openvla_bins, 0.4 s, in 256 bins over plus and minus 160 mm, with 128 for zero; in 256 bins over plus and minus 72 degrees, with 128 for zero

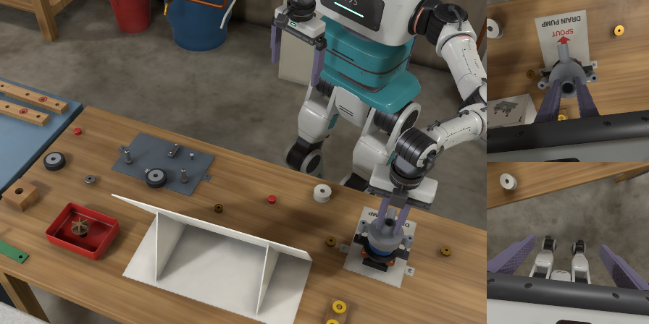R 138 -249 1449, -1 67 74, -71 -53 47, 128. L 329 144 1228, 0 67 74, 92 29 -26, 27. Base. Camera 2002, 1 -67 -74

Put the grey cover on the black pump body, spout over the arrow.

128 128 128 128 128 128 255 128 141 143 128 128 128 1 128 128 128
